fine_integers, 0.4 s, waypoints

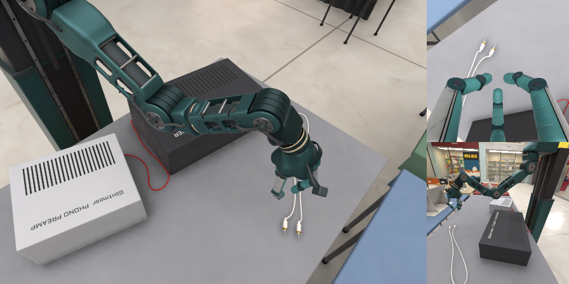R 670 128 984, 10 -1 -99, -89 -45 -9, 24, tips 0 -20 153, 17 10 153, -18 10 153. Base. Camera 714 -250 1563, -36 50 -79, 77 64 6
66951,12843,98380,-26333,16196,-1413,2415,0,-2045,15271,1748,1009,15251,-1775,1025,15250,0,0,0

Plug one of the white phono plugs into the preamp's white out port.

66740,12845,98541,-26316,16186,-1452,2392,0,-2046,15267,1764,1003,15248,-1792,1019,15247,4099,24,119
